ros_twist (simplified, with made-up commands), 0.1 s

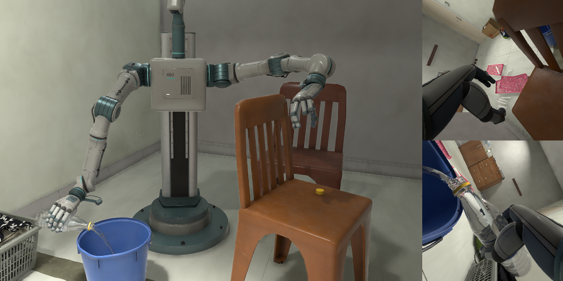R 514 -459 299, 46 -44 -78, 87 6 48, 36, tips 17 13 123, 22 67 123, 4 59 125, -12 65 119, -27 69 108. L 655 414 733, 32 11 -94, -46 89 -5, 62, tips 15 -9 122, 24 -86 123, 6 -86 123, -8 -31 78, -18 -33 70. Camera 1704 4 960, -96 9 -26, 9 100 2

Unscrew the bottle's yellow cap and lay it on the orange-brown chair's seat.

right_twist: {linear: {x: 0.001, y: 0.008, z: 0.015}, angular: {x: -0.30, y: 0.03, z: 0.01}}
right_gripper: {position: 0.021}
right_thumb: {thumb_x: 0.000, thumb_y: 0.000, thumb_z: 0.000}
right_index: {index_x: 0.000, index_y: 0.000, index_z: 0.000}
right_middle: {middle_x: 0.000, middle_y: 0.000, middle_z: 0.000}
right_ring: {ring_x: 0.000, ring_y: 0.000, ring_z: 0.000}
right_little: {little_x: 0.000, little_y: 0.000, little_z: 0.000}
left_twist: {linear: {x: 0.070, y: -0.221, z: 0.067}, angular: {x: 0.04, y: -0.06, z: -0.41}}
left_gripper: {position: 0.062}
left_thumb: {thumb_x: 0.000, thumb_y: 0.000, thumb_z: 0.000}
left_index: {index_x: 0.000, index_y: 0.000, index_z: 0.000}
left_middle: {middle_x: 0.000, middle_y: 0.000, middle_z: 0.000}
left_ring: {ring_x: 0.000, ring_y: 0.000, ring_z: 0.000}
left_little: {little_x: 0.000, little_y: 0.000, little_z: 0.000}
